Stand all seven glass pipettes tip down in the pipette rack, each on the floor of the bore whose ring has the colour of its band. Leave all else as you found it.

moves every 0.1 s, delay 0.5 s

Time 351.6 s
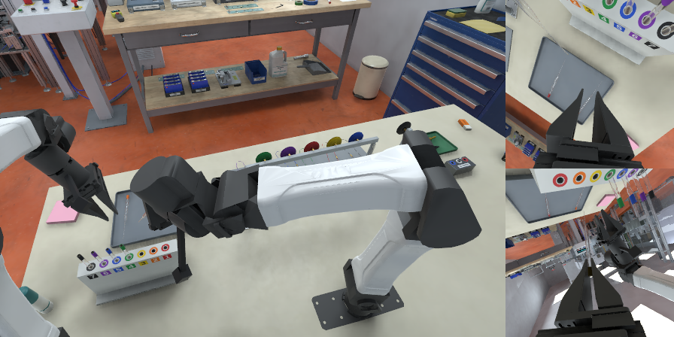C546 R448600326430537561430481431006 L415634340531595501419527448022

R493492487499484485500
R493495487498484485500
R492498488498485485500
R492500489499486486500
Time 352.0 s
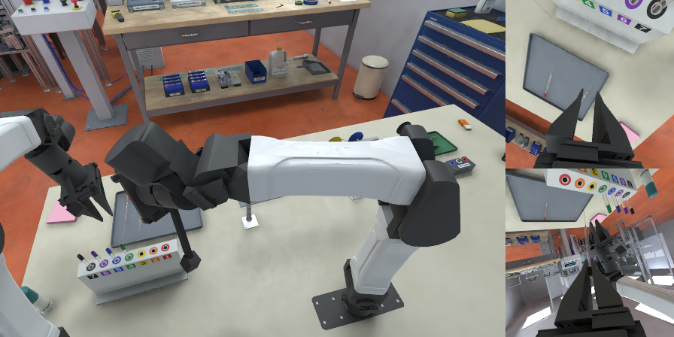C546 R446595322428552547442493419006 L413635340528596500416525451022

R494501491500489488500
R496501494500492492500
R498501497500495495500
hold
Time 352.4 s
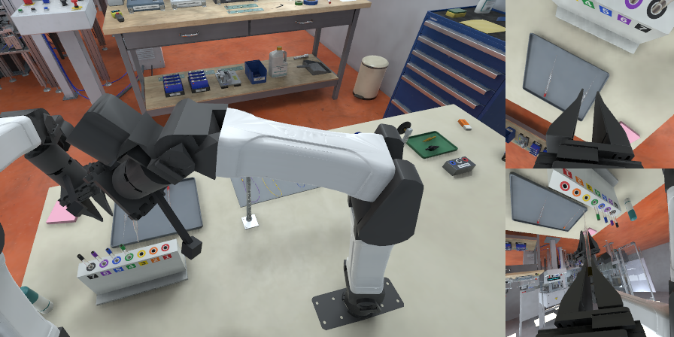C546 R443593318431564533457500410006 L413635340528596500416525451022

hold
hold
R498501500
R496503500500500499500
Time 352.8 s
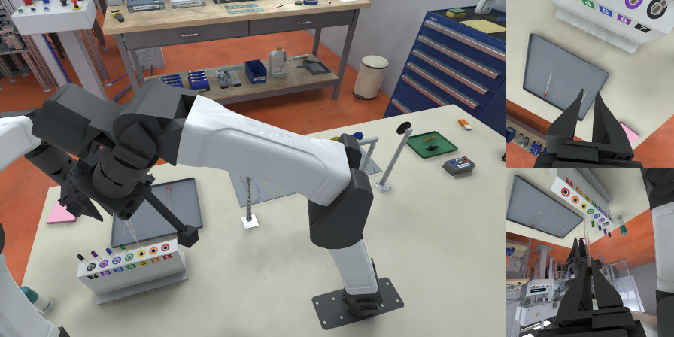C546 R441593315436574523470504405006 L413635340528596500416525451022

R494505501500500498500
R494507502500500497500
R494507501500499497500
R495507501
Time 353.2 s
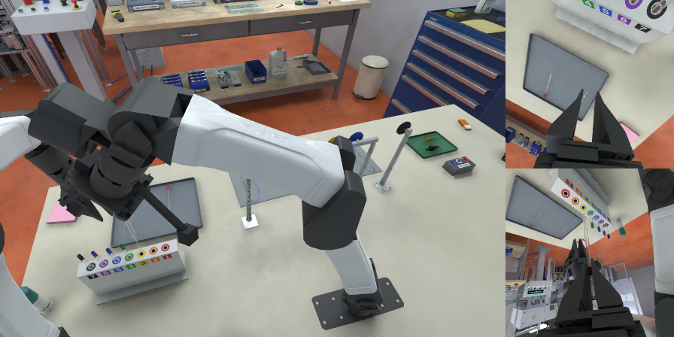C546 R440593315437574523471504404006 L413635340528596500416525451022

R497504501500500499500
hold
hold
hold
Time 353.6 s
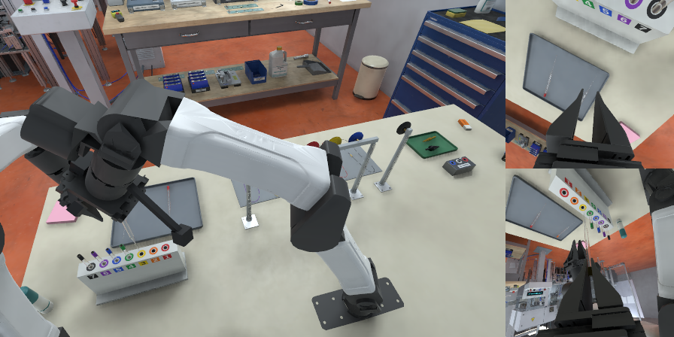C546 R438595315439576523471505404006 L413635340528596500416525451022

R499502501
R499504501
R499507501
R499508501500500499500
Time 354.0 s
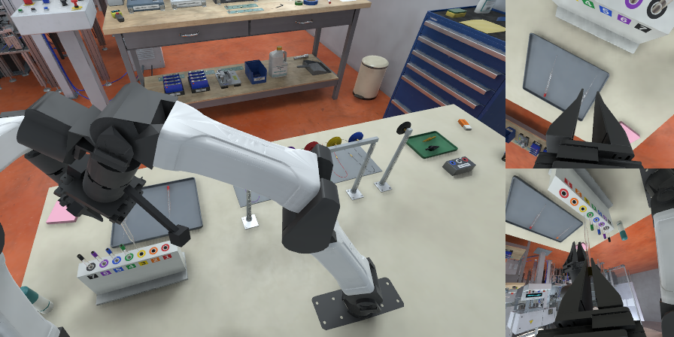C546 R438596315440577522471506404006 L413635340528596500416525451022

R499508501
R499505501
hold
hold
R500500500500500500500
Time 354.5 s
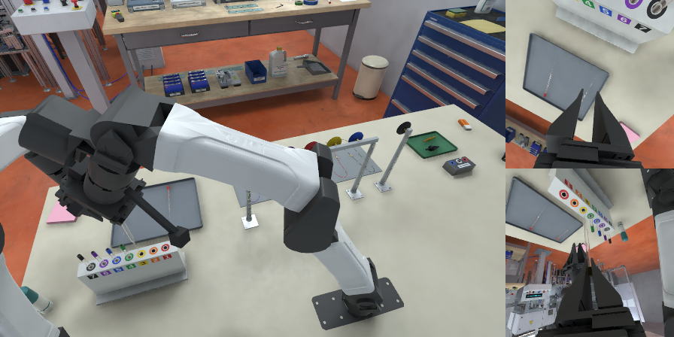C546 R437598316440577523471506404006 L413635340528596500416525451022

hold
hold
R499504501499500499500
R498510501499500498500
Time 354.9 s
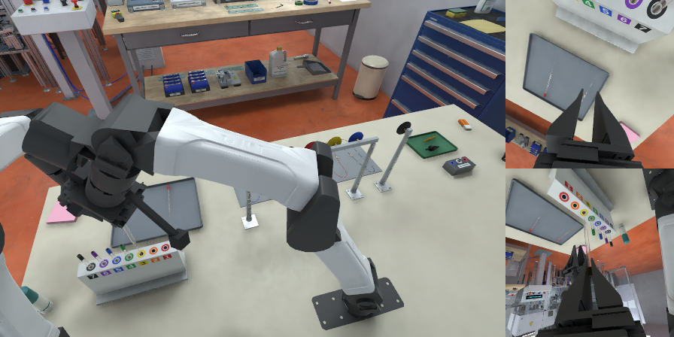C546 R437600316441577523471506404006 L413635340528596500416525451022

R498517501499500498500
R497523501499500498500
R498525501
R498526500500500499500
R499528499
R499531500
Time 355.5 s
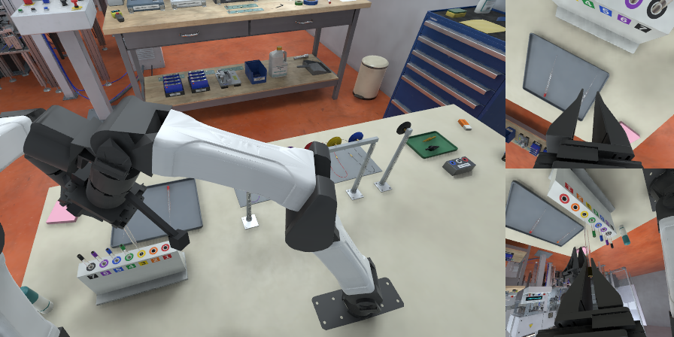C546 R436603316442579522471505404006 L413635340528596500416525451022

R500528500
R500522500
R500515500
R500509500
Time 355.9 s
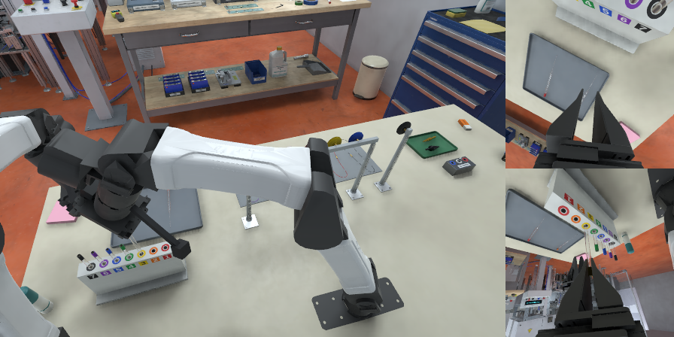C546 R436613316443580522471506404006 L413635340528596500416525451022

R500505501
hold
hold
hold
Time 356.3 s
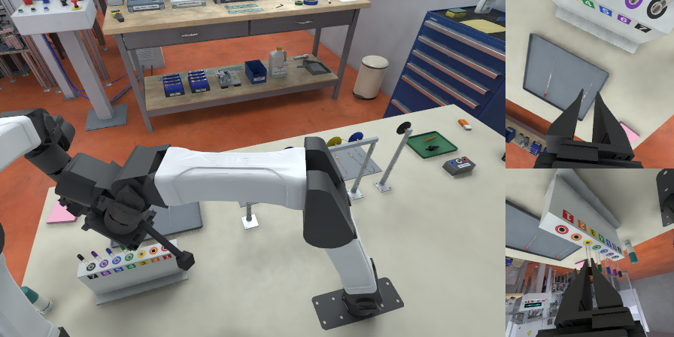C546 R435622316443580521471505404006 L413635340528596500416525451022

R501500500500500500510
hold
hold
hold
L499501501500500501500
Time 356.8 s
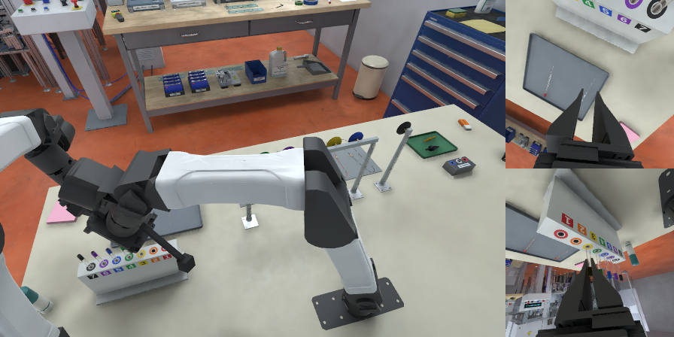C546 R435623316443580521471505404006 L413635340528596500416525451022

R501496500 L499503502500501502500
R503490500 L499506504500503503500
R504484501499500500500 L498510508501506505500
R505480502497500501506 L498515513501509508500
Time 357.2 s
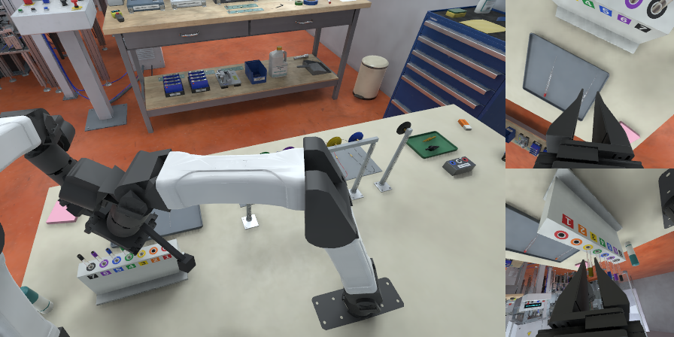C546 R435623316443580521471505404016 L413635340528596500416525451022

R505481506493500502500 L497520518500511511500
R504486511490501503500 L497524520500513512500
R503494517486501505500 L497523520500513512500
R503499522483500507500 L498520518500512510500
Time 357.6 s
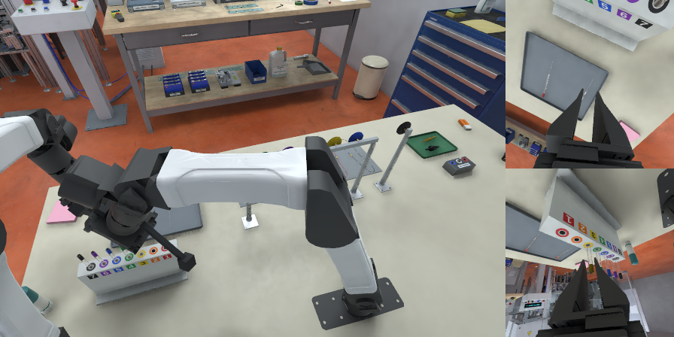C546 R436621316443580521471505404016 L413636341526597500414522453022

R504501525481500509500 L500515514500508508500
R506500527481500510500 L501510510500505505500
R508499528482500511500 L500505505500503503500
R510497528483499511500 L500502502
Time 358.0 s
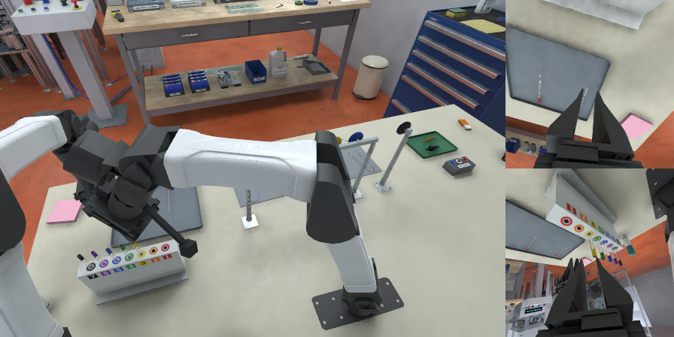C546 R437615320440579512471492405022 L412645348510599497405509469022

R512496526484499511500
R513495523486499511500
R511496517490499508500
R509497511493499505500
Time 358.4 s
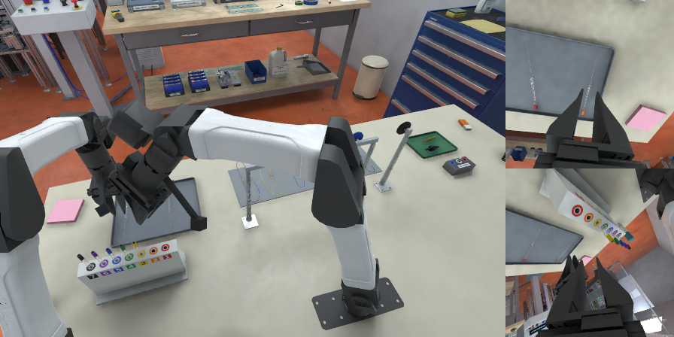C546 R439615330430572494473467409022 L412649352502600496403501476022

R505498505497499503500
hold
hold
L499503503501500500492
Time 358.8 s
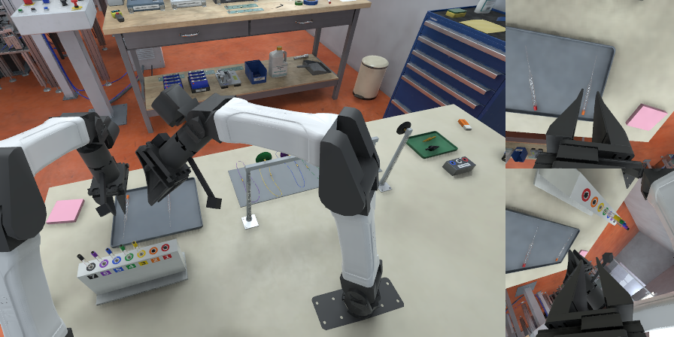C546 R443614339422559482480448417022 L412649352502600496403501477022

L498506506
L496511509
L495515511
L495517510
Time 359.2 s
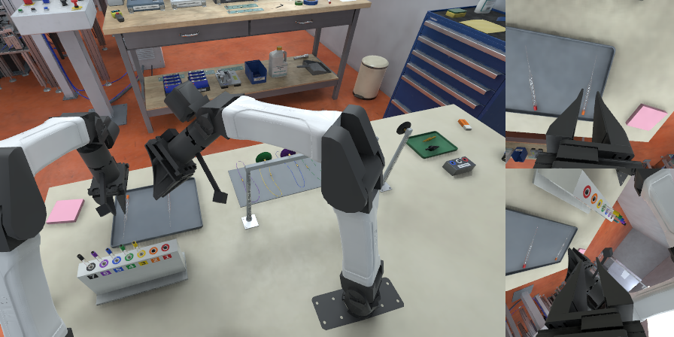C546 R445614340420557480482446418022 L412649352502600496403501477022

L496517509
L497515506
L499514503
L500511501
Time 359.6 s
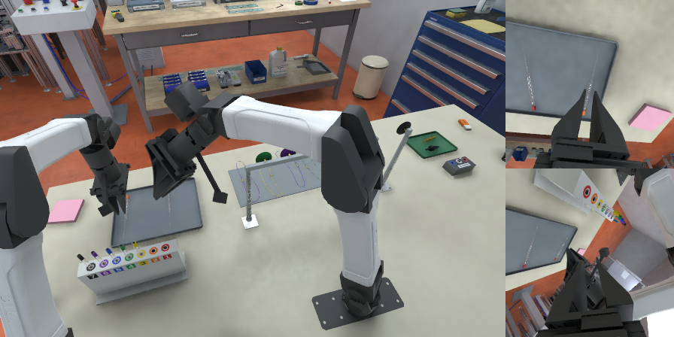C546 R445614340420557480482446418022 L410652355502600497403501477014

L500508501
L500505501
hold
L500502500499500500493
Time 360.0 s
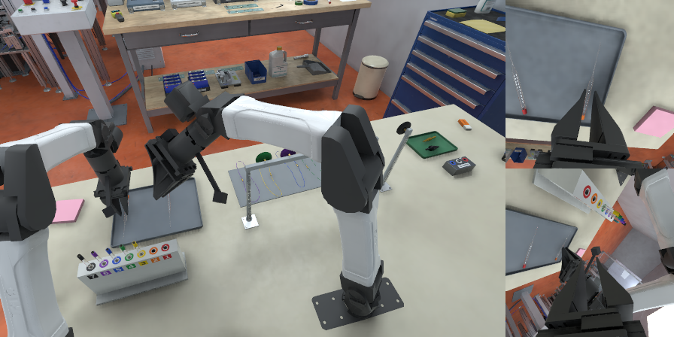C546 R445614340420557480482446418022 L409658357502600497403501477014

hold
L500501500500500500500
hold
hold
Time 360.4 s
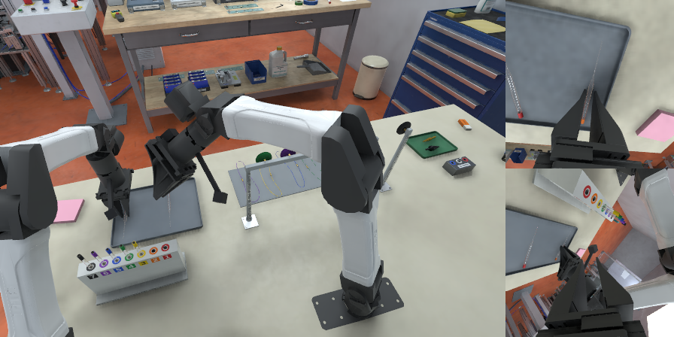C546 R445614340420557480482446418022 L410660358502600497403502477014

hold
L500497500
L501491500
L503480499502502500500
L504471498504504500500
L508465496507507500500
L513463494509510501500
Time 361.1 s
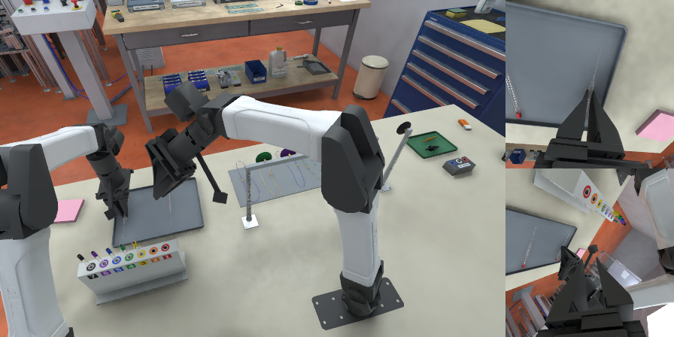C546 R445614340420557480482446418022 L409660357502600497403501477006

L517465491512513501500
L519467488513515501500
L519469486514516501500
L518470484514516501500
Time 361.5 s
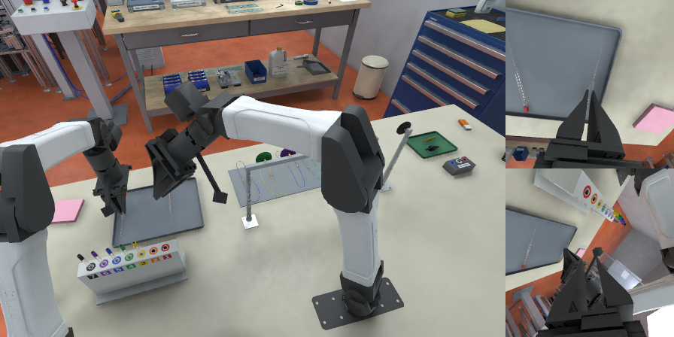C546 R445614340420557480482446418022 L411652357502600500402502480006

L517472482514515501500
R500499500500500500506 L516474481514515501500
R497497502498499501500 L514476480515515502500
R494495505496499501500 L513478479515515502500
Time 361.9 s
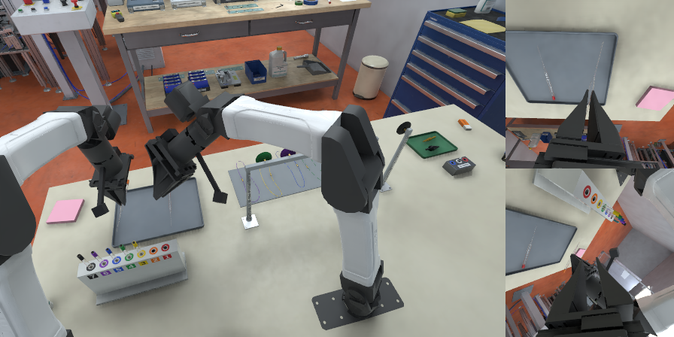C546 R445614340420557480482446418022 L417639354502599515400503497006

R491493509493498502500 L512481480513514501500
R488491514490498502500 L510484483512512501500
R485488519487498503500 L508489487509509501500
R485487522485498503500 L505493492506506501500
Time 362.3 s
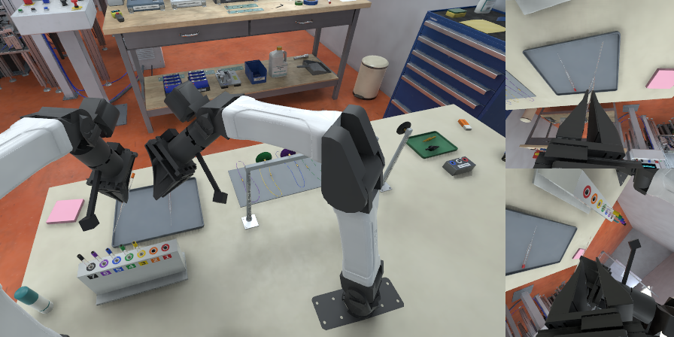C546 R445614340420557480482445418028 L423629347506594533402500517006

R488489522485497503500
R492492519486497502500
R496495514489498501500 L500499500
R499497509493499500500
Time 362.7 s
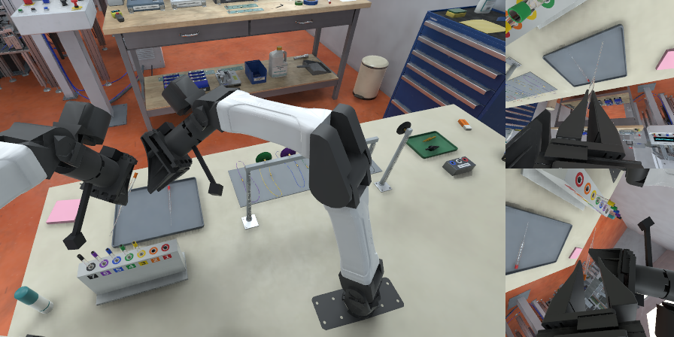C546 R441611344419552473486437423028 L427622340512587547406495534006

R500499505496500500500
hold
hold
hold
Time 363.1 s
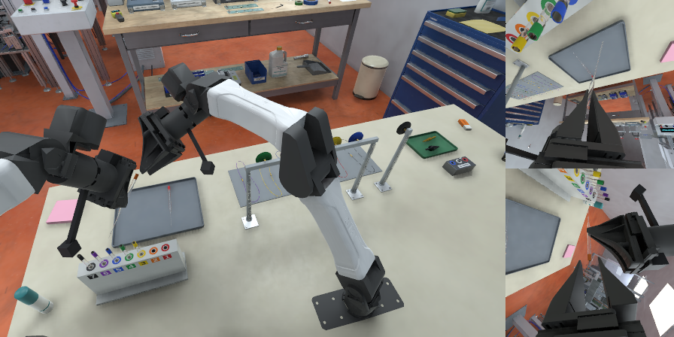C546 R436607351418544463491426434028 L428621339513586549407493537006

R497502496499499500500
R494504493
R490507489499499499500
R487509486498499499500
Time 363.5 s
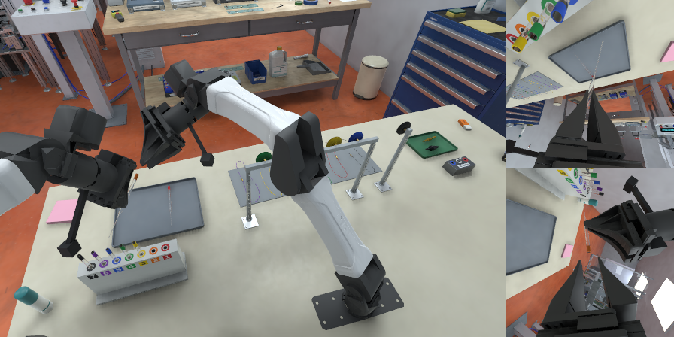C546 R436606354418541460491422438028 L429621339513586549407493537006

R486509485
R486510487
R489508490
R492504493500500501479
hold
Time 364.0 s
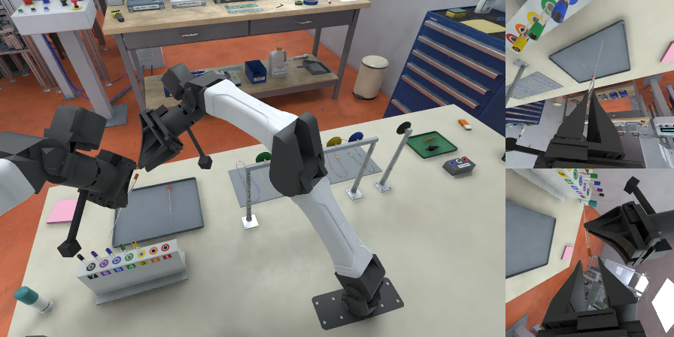C546 R433608351419541458492421439028 L429621339513586549407493537006

R498500498
R499500500
hold
hold
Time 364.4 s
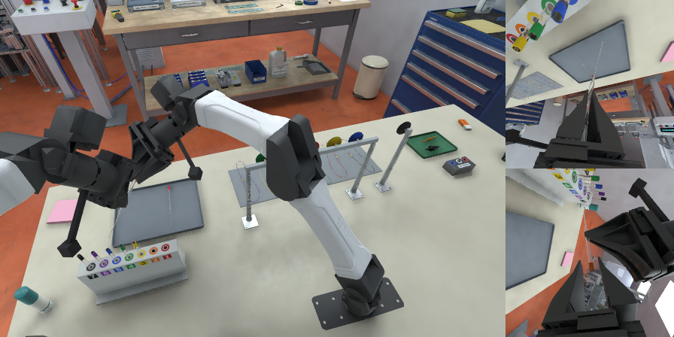C546 R429611347419541457492420440028 L429621339513586549407493537006

L500500500501500500512
hold
hold
hold
L500497499500500500503
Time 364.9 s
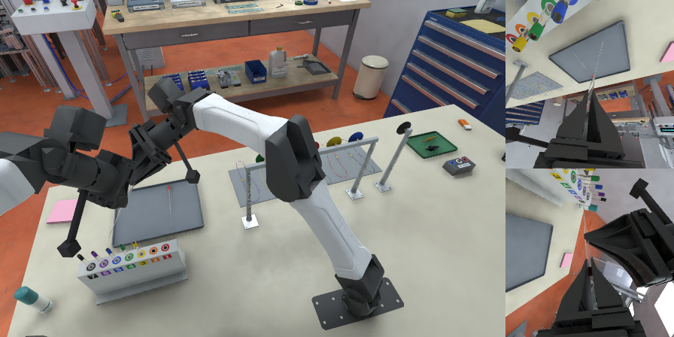C546 R428612346419540457492420440007 L428621339513586549407493537006

L499493496
L498489494499499500500
L495487493497498499500
L493489495494495498500
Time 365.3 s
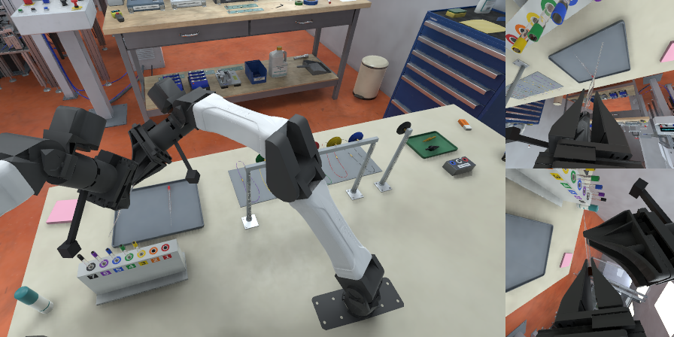C546 R428612346419540457492420440007 L428621338513586550407493537018

L489496500491492496500
R501498500502501500500 L487503506488489495500
R502496499503501499500 L486510511486488494500
R505493497506501497500 L486514515485487493500
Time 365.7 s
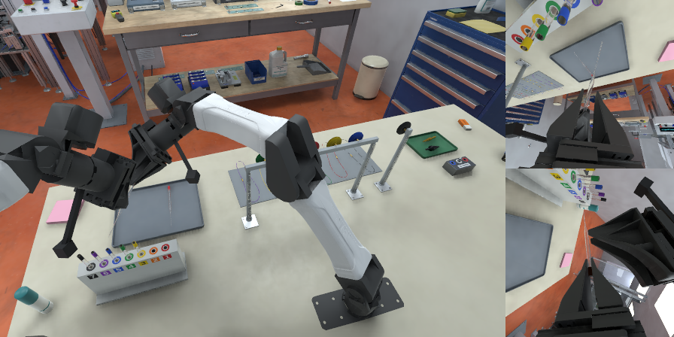C546 R428612346419540457492420440007 L428617337513586549407494536021

R508490494510501496500 L486516516484486493500
R512485491514501495500 L487515515485486493500
R515482490516501494500 L488514513486488494500
R516481488518502493500 L490512511489490495500
